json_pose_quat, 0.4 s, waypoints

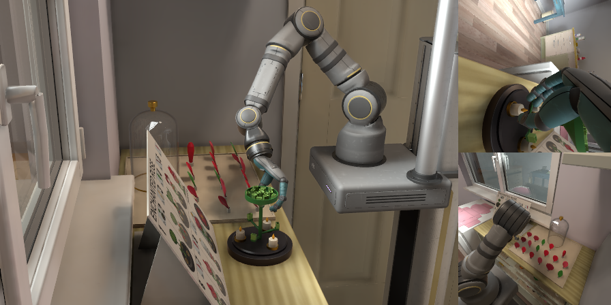R 362 228 79, 29 35 -89, -71 70 5, 22, tips 13 22 105, 18 56 106, 4 57 106. Base. Camera 626 1455 711, -13 -92 -37, -99 13 1
{"arm": {"position": [0.362, 0.228, 0.079], "rotation": [0.206, -0.368, 0.900, 0.110], "gripper": 0.022, "thumb": [0.013, 0.022, 0.105], "index": [0.018, 0.056, 0.106], "middle": [0.004, 0.057, 0.106]}, "base": [0.000, 0.000, 0.000]}

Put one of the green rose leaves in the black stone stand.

{"arm": {"position": [0.384, 0.166, 0.090], "rotation": [0.176, -0.116, 0.978, 0.003], "gripper": 0.009, "thumb": [0.013, 0.028, 0.105], "index": [0.018, 0.051, 0.106], "middle": [0.004, 0.052, 0.105]}}
